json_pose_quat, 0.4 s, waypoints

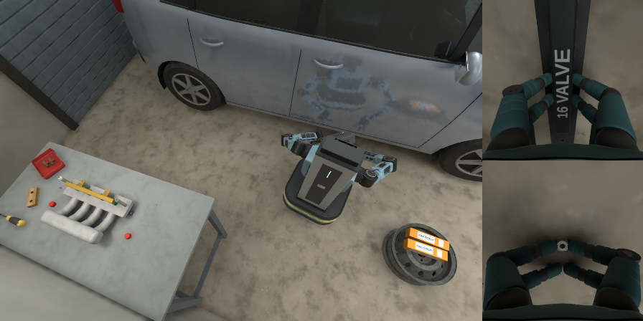R 439 -170 -8, 1 0 -100, 32 -95 0, 11, tips 19 -14 108, 19 14 109, -19 9 109, -19 -9 108. L 424 171 19, 0 0 -100, -96 -27 0, 23, tips 18 19 130, 19 -20 131, -19 -20 131, -19 20 130. Base. Camera -821 68 1950, 37 29 -88, 51 -86 -6
{"right": {"position": [0.439, -0.170, -0.008], "rotation": [0.002, 0.987, 0.160, 0.003], "gripper": 0.011, "thumb": [0.019, -0.014, 0.108], "index": [0.019, 0.014, 0.109], "middle": [-0.019, 0.009, 0.109], "ring": [-0.019, -0.009, 0.108]}, "left": {"position": [0.424, 0.171, 0.019], "rotation": [0.000, 0.798, -0.603, -0.002], "gripper": 0.023, "thumb": [0.018, 0.019, 0.130], "index": [0.019, -0.020, 0.131], "middle": [-0.019, -0.020, 0.131], "ring": [-0.019, 0.020, 0.130]}, "base": [0.000, 0.000, 0.000]}

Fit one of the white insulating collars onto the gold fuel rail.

{"right": {"position": [0.439, -0.170, -0.010], "rotation": [0.002, 0.987, 0.160, 0.001], "gripper": 0.007, "thumb": [0.019, -0.012, 0.107], "index": [0.019, 0.011, 0.107], "middle": [-0.019, 0.006, 0.108], "ring": [-0.019, -0.006, 0.108]}, "left": {"position": [0.424, 0.171, 0.020], "gripper": 0.008, "thumb": [0.018, -0.003, 0.120], "index": [0.019, 0.015, 0.111], "middle": [-0.019, 0.015, 0.110], "ring": [-0.019, -0.014, 0.111]}}
